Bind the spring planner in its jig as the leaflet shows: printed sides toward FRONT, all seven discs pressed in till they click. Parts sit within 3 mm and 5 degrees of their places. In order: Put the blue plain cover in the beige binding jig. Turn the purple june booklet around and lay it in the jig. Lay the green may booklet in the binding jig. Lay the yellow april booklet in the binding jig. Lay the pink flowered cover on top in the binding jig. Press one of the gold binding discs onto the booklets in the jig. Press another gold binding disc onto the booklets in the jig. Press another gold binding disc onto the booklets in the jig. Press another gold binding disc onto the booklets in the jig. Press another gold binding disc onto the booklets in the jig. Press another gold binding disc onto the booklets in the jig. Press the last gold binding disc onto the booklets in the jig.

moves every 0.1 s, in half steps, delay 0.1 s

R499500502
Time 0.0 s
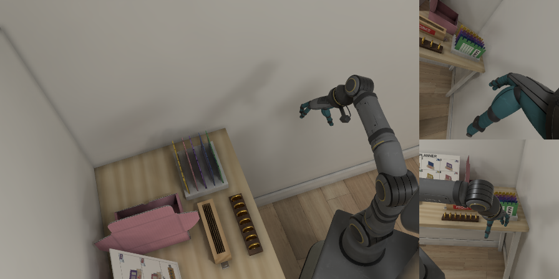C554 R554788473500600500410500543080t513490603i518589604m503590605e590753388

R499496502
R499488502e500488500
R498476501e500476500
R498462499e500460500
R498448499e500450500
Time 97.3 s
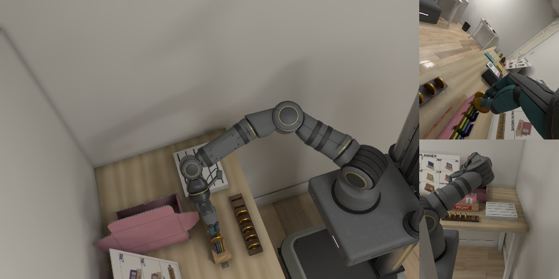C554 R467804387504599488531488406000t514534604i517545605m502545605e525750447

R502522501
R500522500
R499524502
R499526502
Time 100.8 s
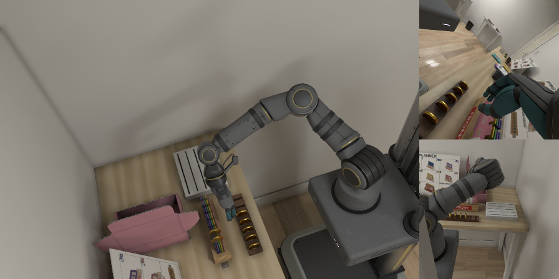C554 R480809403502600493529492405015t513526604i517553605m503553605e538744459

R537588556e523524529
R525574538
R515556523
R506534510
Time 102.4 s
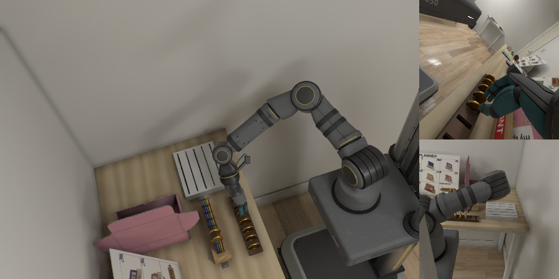C554 R488830414502600493529493405015t513526604i517553605m503553605e542752466

R501528498t500504500i500496500m500495500
R501516498i500496500m500495500
Rt500504500i500496500m500494499
Rt500503500i500496500m500494499
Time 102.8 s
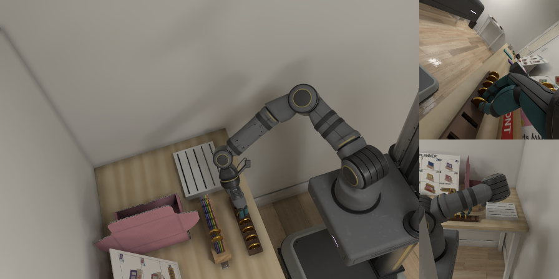C554 R488834414502600493529493405008t513529604i517550605m503549606e541754466

Rt500503500i500496500m500495500
Rt500499500i500495500m500501500
Ri500495500m500501500
R498496499t500507498i500496499m500497499
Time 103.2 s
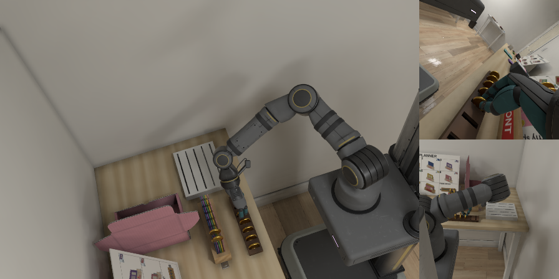C554 R488834414502600493529493405003t513530605i518546605m503545606e541754466

R498478499t502523490i499488493m501491496
R493452494t505535481i498481488m501487493
R483418485498500499500t505536478i498478486m501487492
R474392474496500499500
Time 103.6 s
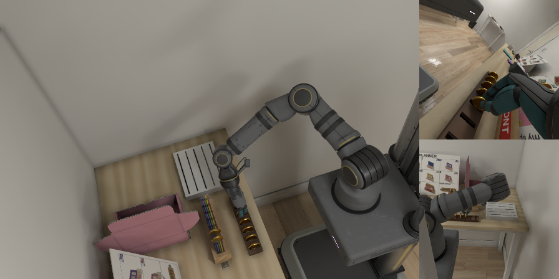C554 R487830414502600493529493405000t513533604i518544605m504544605e542751465

R462374465496500499500t505534479m501486492
R454370456494500498500e482460466
R441380444e463470453
R429398433494500498500e447484442
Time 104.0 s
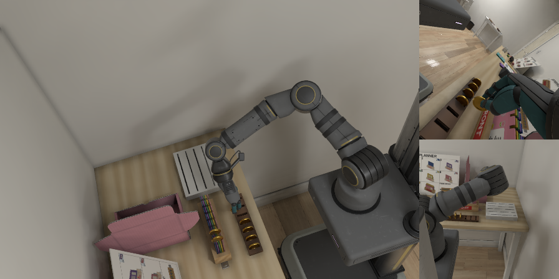C554 R481811408503600491529491405000t513533604i518544605m502544605e540745461

R421430424
R421462424
R438494439
R456512457
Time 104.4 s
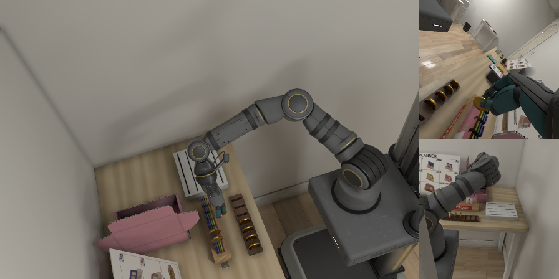C554 R469800397504599489529489405000t513533604i518544605m502544605e529746450

R475514477
R488510491
hold
R498502499
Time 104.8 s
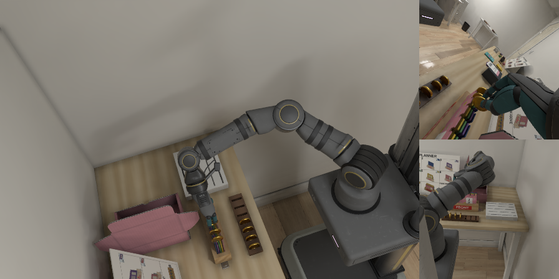C554 R465802393504599489529488405000t513533604i518544605m502544605e526749448

hold
hold
hold
R501504498504488501500
R499510498506480502500
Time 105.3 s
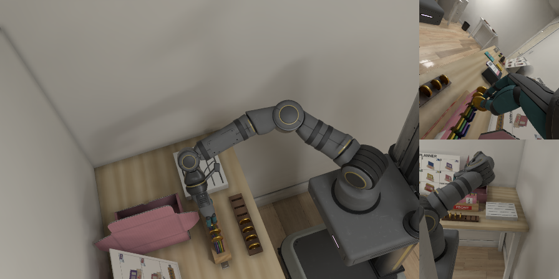C554 R465802393503599489530489405000t513533604i518544605m502544605e526749447

R499514498506480502500
R499516498
R500518500502494501500
R500518500
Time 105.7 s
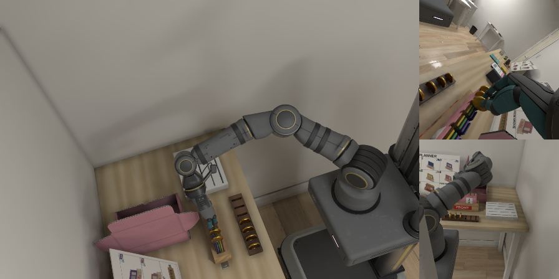C554 R465805393503600492538491408000t513533604i518544605m502544605e524751445

R500520500
R500522500
R500526500
R500526500
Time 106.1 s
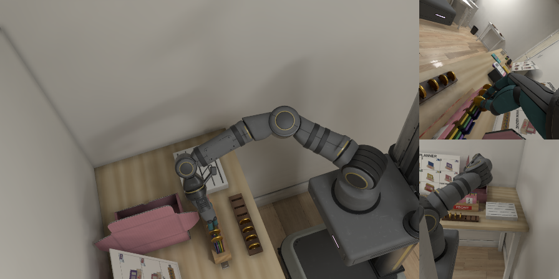C554 R465808393503600492538492408000t513533604i518544605m502543605e523752445

R500524500
hold
R498512499
R498500499
R498490499
